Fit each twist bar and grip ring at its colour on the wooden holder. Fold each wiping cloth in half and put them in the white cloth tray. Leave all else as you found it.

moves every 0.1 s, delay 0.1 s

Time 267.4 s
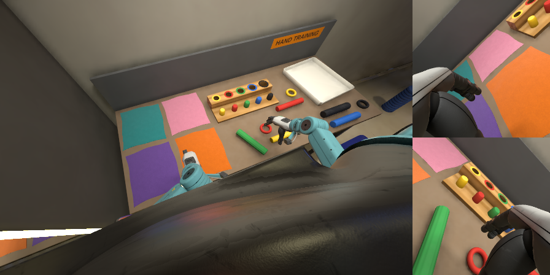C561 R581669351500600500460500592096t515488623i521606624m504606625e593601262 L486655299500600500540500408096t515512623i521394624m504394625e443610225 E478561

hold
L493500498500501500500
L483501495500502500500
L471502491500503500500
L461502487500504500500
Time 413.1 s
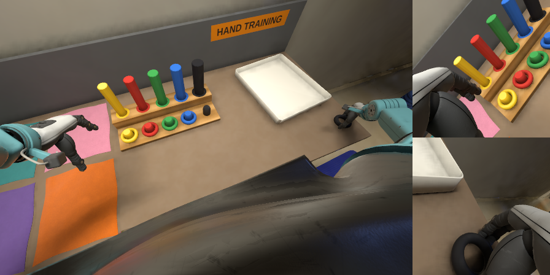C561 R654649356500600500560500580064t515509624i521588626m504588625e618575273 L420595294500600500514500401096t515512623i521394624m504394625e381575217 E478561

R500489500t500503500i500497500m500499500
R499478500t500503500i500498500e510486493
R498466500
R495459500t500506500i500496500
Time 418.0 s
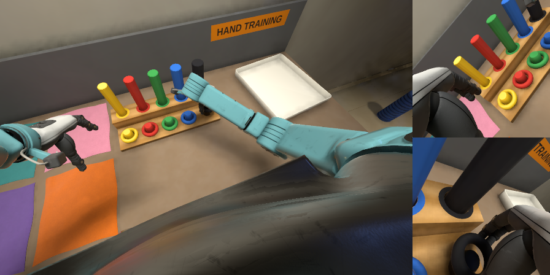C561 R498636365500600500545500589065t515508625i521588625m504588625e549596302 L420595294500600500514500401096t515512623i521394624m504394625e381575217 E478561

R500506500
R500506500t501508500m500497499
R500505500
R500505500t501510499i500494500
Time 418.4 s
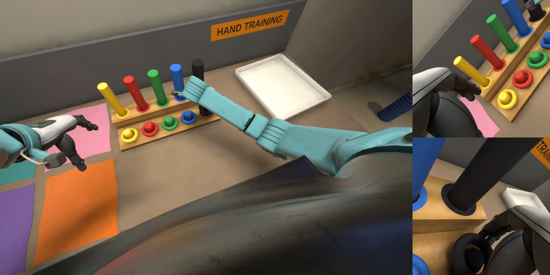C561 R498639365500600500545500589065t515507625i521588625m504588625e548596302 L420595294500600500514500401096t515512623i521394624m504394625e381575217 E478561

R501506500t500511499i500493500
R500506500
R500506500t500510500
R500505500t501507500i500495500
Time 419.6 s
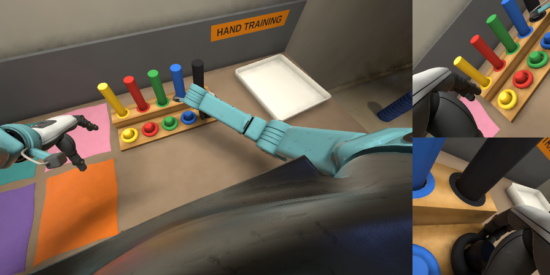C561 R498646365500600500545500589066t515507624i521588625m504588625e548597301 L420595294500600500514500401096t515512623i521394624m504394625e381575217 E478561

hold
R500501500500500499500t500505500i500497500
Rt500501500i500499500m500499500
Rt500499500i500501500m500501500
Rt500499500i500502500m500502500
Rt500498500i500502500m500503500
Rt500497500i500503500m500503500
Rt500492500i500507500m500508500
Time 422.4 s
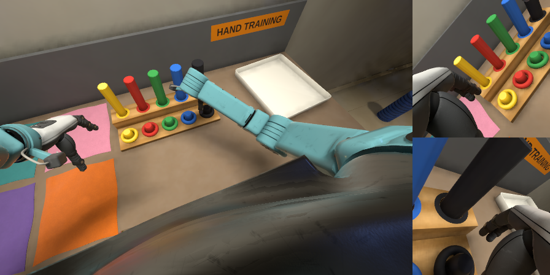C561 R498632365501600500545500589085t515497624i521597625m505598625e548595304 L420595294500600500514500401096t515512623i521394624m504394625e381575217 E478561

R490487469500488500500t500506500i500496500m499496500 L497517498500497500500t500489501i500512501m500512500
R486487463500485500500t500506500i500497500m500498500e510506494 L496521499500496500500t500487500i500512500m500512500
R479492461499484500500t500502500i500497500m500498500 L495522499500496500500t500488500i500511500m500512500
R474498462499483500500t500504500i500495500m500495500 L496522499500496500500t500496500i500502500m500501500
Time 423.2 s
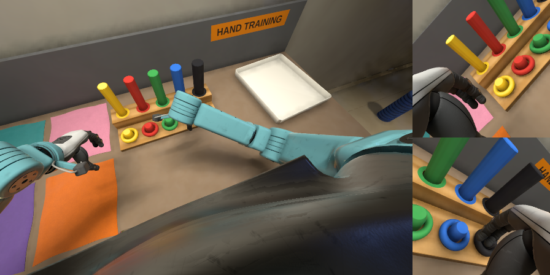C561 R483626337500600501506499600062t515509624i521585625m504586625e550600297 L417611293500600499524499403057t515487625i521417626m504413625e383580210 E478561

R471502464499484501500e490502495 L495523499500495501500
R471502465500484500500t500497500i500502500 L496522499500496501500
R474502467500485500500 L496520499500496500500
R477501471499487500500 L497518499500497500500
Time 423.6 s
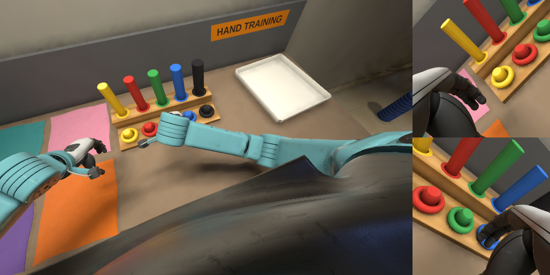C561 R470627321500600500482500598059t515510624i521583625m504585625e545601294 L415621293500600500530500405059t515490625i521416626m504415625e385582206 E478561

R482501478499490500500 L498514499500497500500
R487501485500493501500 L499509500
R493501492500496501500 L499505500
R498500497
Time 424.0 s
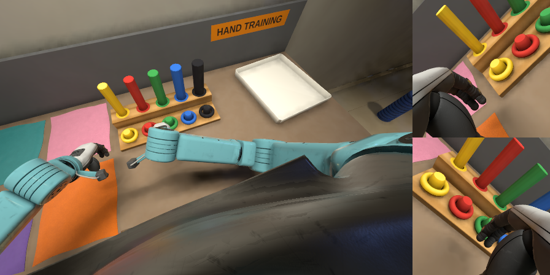C561 R463627311500600500467500594060t515510624i521584625m504585625e541602291 L414627292500600500534500406059t515490625i521416626m504415625e387584205 E478561

hold
hold
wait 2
B499503500
B497512500
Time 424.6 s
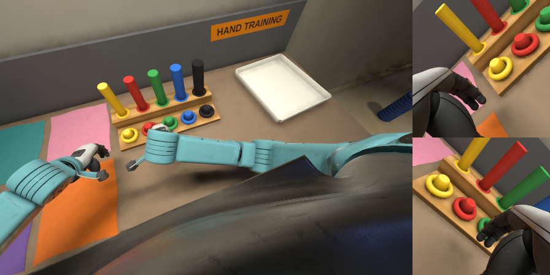C561 R462627310499600500466500594060t515510624i521584625m504585625e541602291 L414627292500600500534500406059t515490625i521416626m504415625e387584205 E478561

B495524500
B493536500
B490546500
B488553500
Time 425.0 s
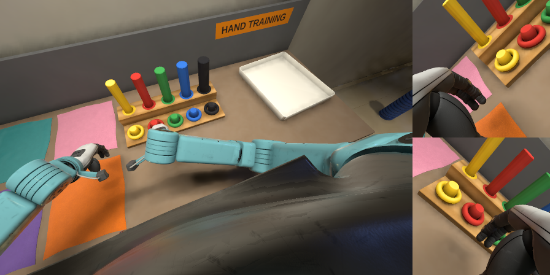C561 R462627310499600500466500594060t515510624i521584625m504585625e538602290 L414627292500600500534500406059t515490625i521416626m504415625e385584203 E478561

B487558499
B487561499
B487560500
B488556500
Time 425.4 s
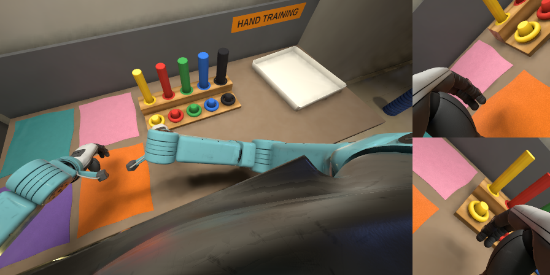C561 R462627310499600500466500594060t515510624i521584625m504585625e541602291 L414627292500600500534500406059t515490625i521416626m504415625e387584205 E478561

B489550500
B490542500
B493532500
B496521500
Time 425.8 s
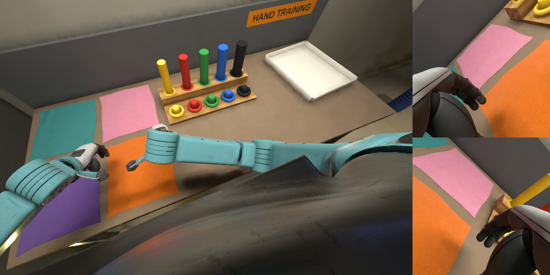C561 R462627310500600500466500594060t515510624i521584625m504585625e541602291 L414627292500600500534500406059t515490625i521416626m504415625e388584205 E478561

B498509500
hold
hold
hold
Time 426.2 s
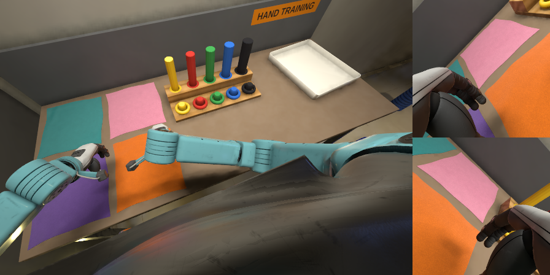C561 R462627310500600500466500594060t515510624i521584625m504585625e541602291 L414628292500600500534500406059t515490625i521416626m504415625e388584205 E478561

hold
hold
hold
E501500
E516498
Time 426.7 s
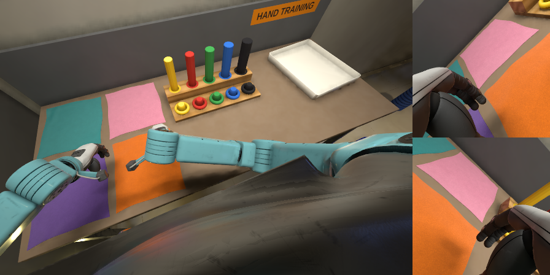C561 R462627310499600500466500594060t515510624i521584625m504585625e541602291 L414627292500600500534500406059t515490625i521416626m504415625e387584205 E478561

E545495
E576491
E596489
E597488
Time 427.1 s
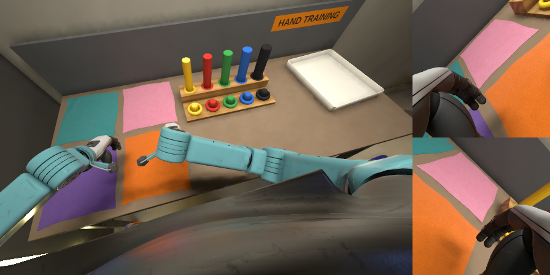C560 R475628315499600500481500598060t515510624i521584625m504585625e549602284 L425628305500600500519500402059t515490625i521416626m504415625e384585222 E487560

E577491
hold
hold
hold
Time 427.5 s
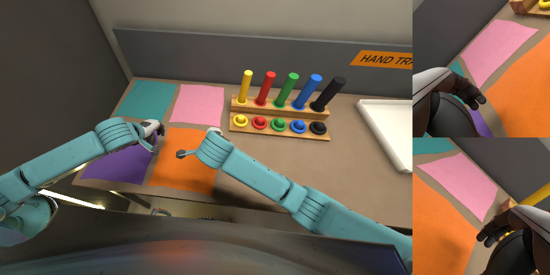C558 R504628318499600500515500599060t515510624i521584625m504585625e564603264 L453628325500600500485500401059t515490625i521416626m504415625e387585261 E506558

hold
hold
hold
hold
R501507500 L501507500
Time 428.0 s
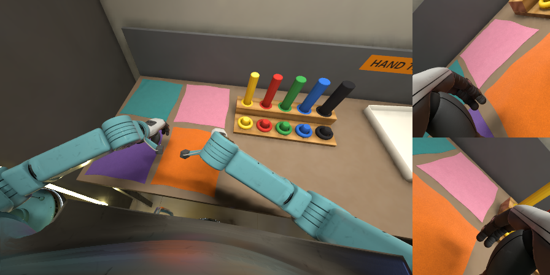C558 R507628318499600500519500598060t515510624i521584625m504585625e565603261 L457629327500600500481500402059t515490625i521416626m504415625e389585266 E509557

R502516499 L502516499
R503524499 L503524498500499500500
R503529499500499500500 L503529498
R503532499 L502532499
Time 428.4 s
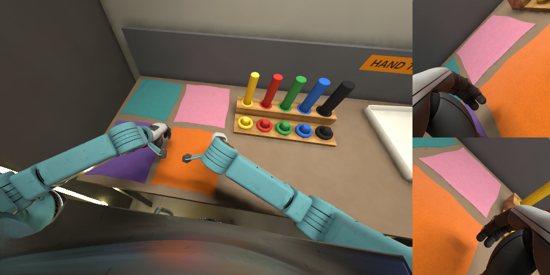C558 R508636318500600500519500598060t515510624i521584625m504585625e566604259 L458636327500600500482500402059t515490625i521416626m504415625e390588264 E509557

R502532499 L501531500
R501524499 L501524499
R500516499 L500516499
R500508500 L500508500
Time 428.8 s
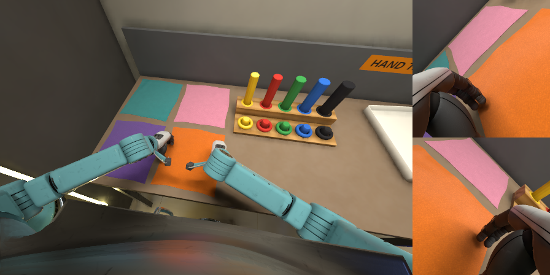C558 R509647317500600500518500598060t515510624i521584625m504585625e567606255 L458648326500600500482500402059t515490625i521416626m504415625e393592261 E509557

hold
hold
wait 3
R501500500e503498503
R502500500
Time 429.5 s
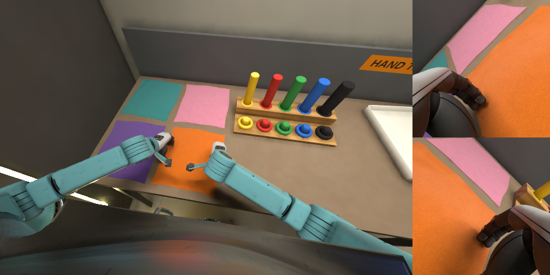C558 R509649317500600500518500598060t515510624i521584625m504585625e567606254 L458649326500600500482500402059t515490625i521416626m504415625e394592261 E509557

hold
R500500500
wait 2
R500501500 L500501500
R500503500 L500502500
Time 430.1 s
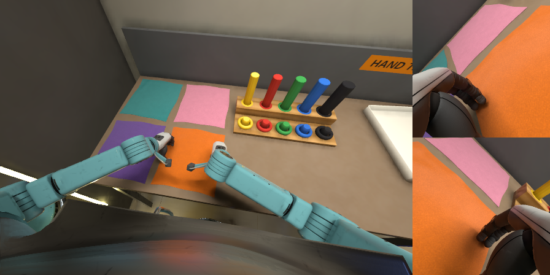C558 R509649317500600500518500598060t515510624i521584625m504585625e568606255 L458649326500600500482500402059t515490625i521416626m504415625e394592261 E509557

R500504500 L500503499
R500504500
R500504500 L500501500
R500504500 L500502501
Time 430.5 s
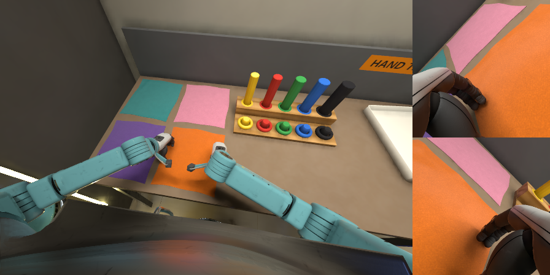C558 R509650317500600500518500598060t515510624i521584625m504585625e568606255 L458650326500600500482500402059t515490625i521416626m504415625e394593260 E509557

R500504499 L500503500
R500505499 L500503500
R500504499m500499501 L500503500
L500504500
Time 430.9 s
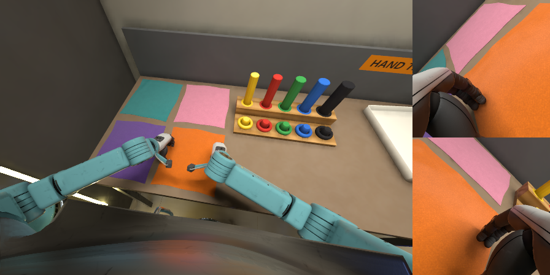C558 R509651318499600500518500598060t515509624i521584625m504585625e568606255 L458650327500600500482500402059t515490625i521416626m504415625e394593260 E509557

hold
Li500499500
Rt501500500
hold
Rt501503500i500497500m500497500 Lt500498500i500502500m500503501
Rt501505500i500495500m500495500 Lt500496500i500504500m500505500
R500503499i500495500 Li500505500
Rt501506500i500495500 L499503499m500505500
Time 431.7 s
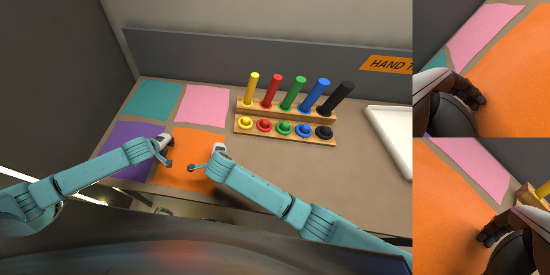C558 R509651318500600501518499598059t514509624i521583625m504584625e568606255 L458650327500600501482501402059t515491625i521417626m504416625e394593261 E509557

Ri500495500m501500500 Li500505500m500505500
Rt500505500i500495500 Lt500495500m500505500
Rt500505500i500495500 Li500505500m500505500
Ri500495500 Lt500495500i500505500m500505500
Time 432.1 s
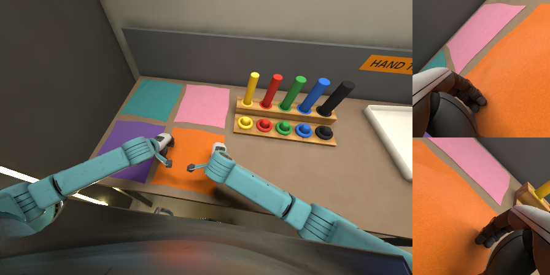C558 R509651318500600501518499598053t515512624i521577625m504585625e568606255 L458650327500600501482501402054t515489625i521420626m504421625e394593260 E509557

Rt500505500i500495500 Li500505500m500505500
Ri500494500 Lt500495500i500506500m500505500
Rt500505500i500497500 Lm500505500
R500504499i500499499 Lt500495500i500507500m500505500
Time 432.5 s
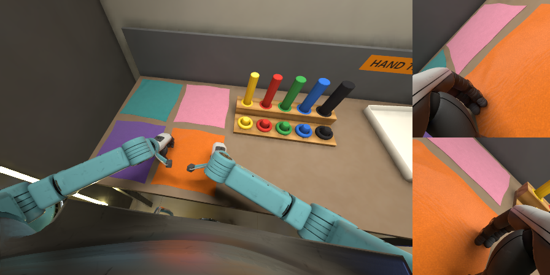C558 R509650318499600501518499598051t515514624i521576626m505584625e568606255 L458650327500600501482501402048t515487625i521423626m504425625e394593260 E509557

Rt500505500 Lt500495500m500506500
Lt500495500i500508499m500506500
R501503500 Lt500495500i500503499m500506500
Rt500505500i500501500 Lt500494500m500506500
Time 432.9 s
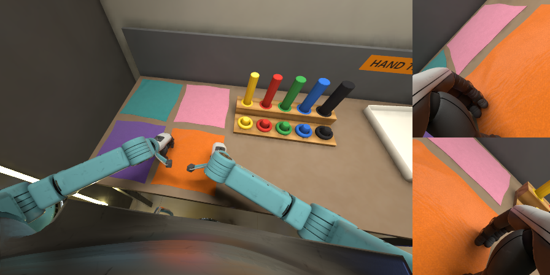C558 R509651318499600500518500598049t515516624i521575625m504585625e568606255 L458650327500600501482501402039t515482625i521425626m504431626e394593260 E509557

Rm500500501 L499504499m500501500
Rt500501500 Lt500493499m500501499
Rt501512498i500493499m500496500 Lt500493499
Rt502524495i500485498m500492499
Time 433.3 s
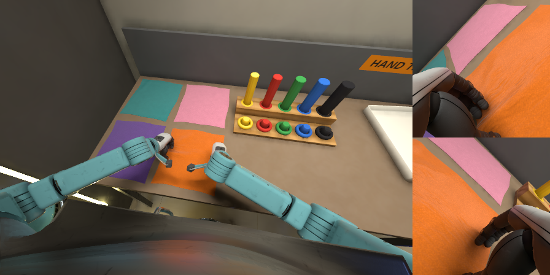C558 R509650318499600500518500598049t515517625i521575625m504585625e568606255 L458650327500600501482501402034t515479625i521428625m504432626e394593261 E509557

Rt503533490i499480495m500488498 L500503500t501493498i500504499m500503499
Rt503527491i499483495m500486498 Lt502481495i500512497m500507498
R500503499t502517494i499487496m500487498 Lt503471491i500519495m500510497
Ri500491498m500489499 Lt503473490i499518495m501510497
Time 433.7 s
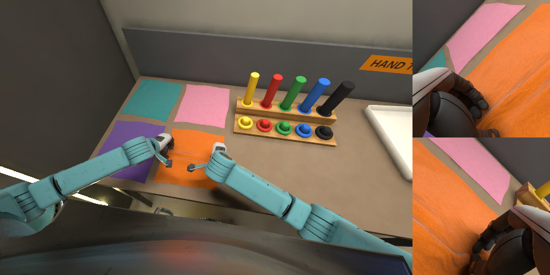C558 R509651318500600501518499598006t517545617i520557621m504576624e568606255 L458651327500600500482500402024t516471623i521431624m504433625e394593260 E509557

R500503498t500507498i500491498m500491499 Li499513496m501509497
Rt501509497i500488496m500492499 L499501500t501487495i499511497m500507499
R500503499t501510496i500487495m500492499 L499502500m500506499
Rt502511496i499486495m500493499 L499503500t502485494i500513496m500507498
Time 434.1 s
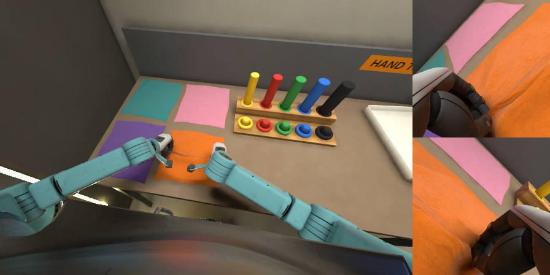C558 R509651318500600501518499598000t517549617i521556623m504568623e568606255 L458651326500600500482500402000t517455619i520441622m505442622e394593260 E509557

R500504499t502512495i499485494m500494499 Lt502484493i500514495m500508498
Rt502512495i499484494m500496500 Lt502483492i500515494m500508497
R500504499t503513494i500483493m500497500 Lt502482492m500508497
Rt503513494i499483493m500497500 Li499516494m501508497
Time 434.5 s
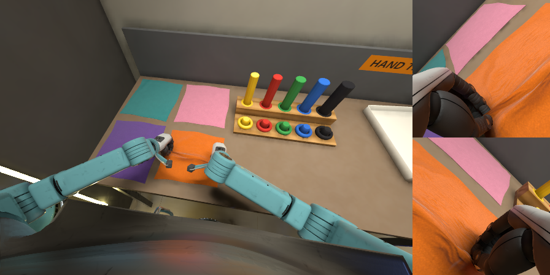C558 R509651318500600501518499598000t515550618i521555623m504560622e568606255 L458651327500600501482501402000t517455620i521442623m504444624e394593260 E509557

R498503499t500487506i499504502m500504503 Lm501508497
Rt500489507i497507503m500501503 Lt501481491i499517494m501508497
Rt501491506m500499502 Lm501509496
Rt502498503 L499503499t502480490i499518493
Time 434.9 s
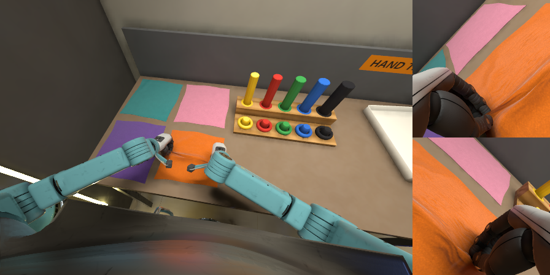C558 R509651318499600501518499598000t513545622i522554624m504560624e568606255 L458651327500600501482501402000t517455621i520442624m504445624e394593260 E509557

Rt501501501m500497501
R500504499t501503501m500496501 Lm500509496
R500503499m500495500 Lt502479490
Rt502506498i500495499m500498499 L499504500
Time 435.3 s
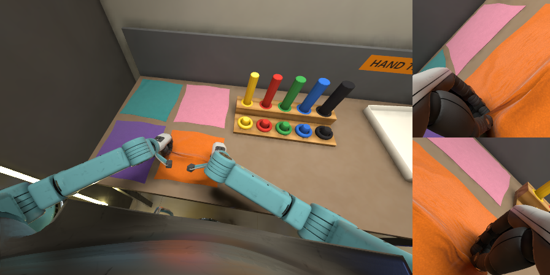C558 R509650318499600501518499598000t514544625i521558625m504559626e568606255 L458651327500600501482501402000t517455621i518442624m505446624e394593260 E509557

Rt503519492i499484495m500492496 Li502518492
Rt504529486i499478491m500488495
Rt504530484i499479490m501489495 L499503499i501519492m501509496
Rt505528486m501491496 Lt500478489
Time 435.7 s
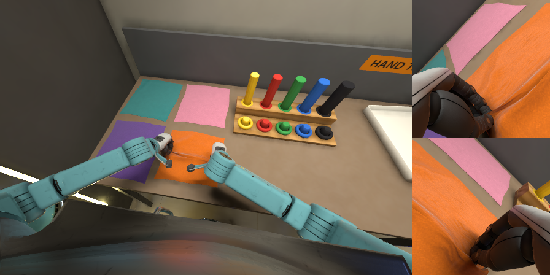C558 R509651318500600501518499598000t514549623i521555625m504555624e568606255 L458651327500600501482501402000t518455621i521442625m504448624e394593260 E509557

Lt500478489m500505498
R500500500500500500500 L500500500500500500500
Rt506528485i500479490m501490495 Li496520492
Lt500478489
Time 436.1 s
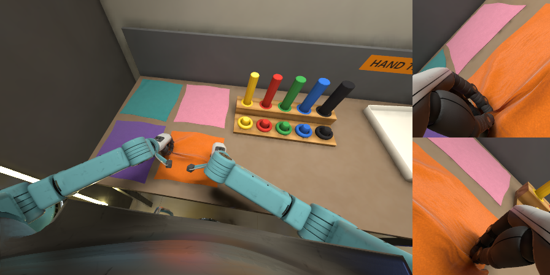C558 R509651318499600501518499598000t512551623i520555625m504554625e568606255 L458651327500600500482500402000t519455621i524442625m505452622e394593260 E509557

Li498521491
Lm501504498
Ri499478490 Lt500478489i500522491m501505498
Li493520491
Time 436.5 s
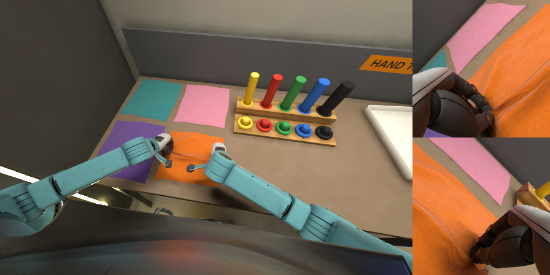C558 R509650317499600501518499598000t513551623i520555625m505555625e568606255 L458650327500600500482501402000t521453621i526442625m504454622e394593260 E509557

Lt498478489
Rm500489495 Lm500504498
Lt500478488i494521490
hold
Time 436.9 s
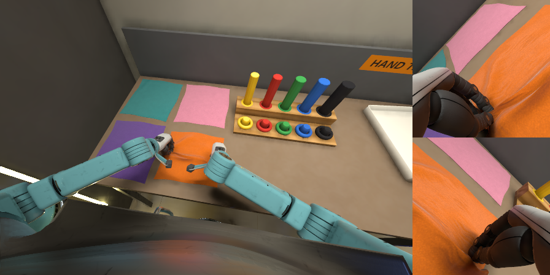C558 R509650317499600501518499598000t513552623i522553625m504554625e568606255 L458650326500600500482500402000t519452621i524443626m505454622e394593260 E509557

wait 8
R500498501
R500494501
R500490502t506528485
R500489502
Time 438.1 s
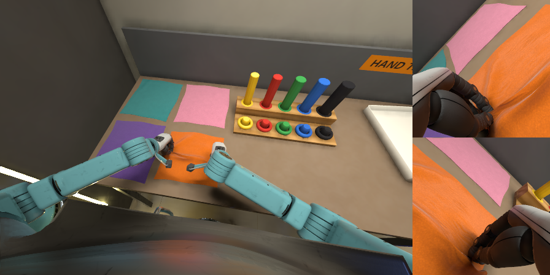C558 R509649318499600501518499598000t513552623i522552625m504554625e568606255 L458650326500600500482500402000t518452621i524443626m505454622e394593260 E509557

R500488502
R500488501499500499500t503508497i498492497m500496498
R499491501t502501497i499495498m500497499
R499494501t501498498i499497499m500499500
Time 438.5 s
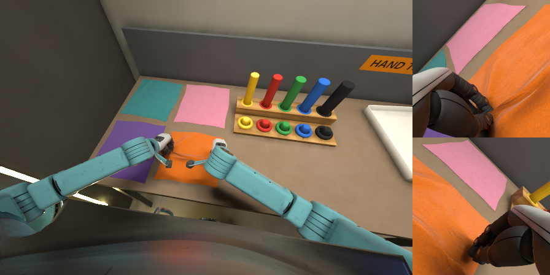C558 R509645318500600501518499598000t513552623i522553625m504554625e568605256 L458650326500600500482500402000t518452621i524443626m505454622e394593260 E509557

R500496501t501496499i500498500m500500501
Rt501498499
hold
hold
